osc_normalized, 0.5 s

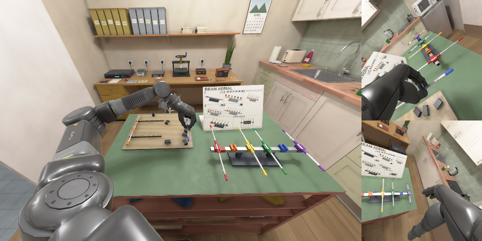R 444 -130 520, 0 0 -100, 100 0 0, 96, tips 15 -12 123, 21 106 124, 4 106 125, -13 107 122, -28 104 102. L 462 324 161, 2 -8 -100, -59 81 -8, 6, tips 15 -36 125, 24 -56 126, 6 -58 126, -10 -42 56, -22 -42 51. Base. Head 38 36. Camera 74 56 556, 62 50 -61, 62 -79 -2

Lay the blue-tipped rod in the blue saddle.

[0.003, -0.001, -0.001, 0.000, 0.000, 0.000, -1.00, 0.000, 0.000, 0.000, 0.000, 0.000, 0.000, 0.000, 0.000, 0.000, 0.000, 0.000, 0.000, 0.000, 0.000, 0.000, 0.270, -0.688, 0.004, -0.066, -0.103, -0.022, 1.00, 0.000, 0.000, 0.000, 0.000, 0.000, 0.000, 0.000, 0.000, 0.000, 0.000, 0.000, 0.000, 0.000, 0.000, 0.000, 0.000, 0.000, 0.000, 0.000, 0.000]
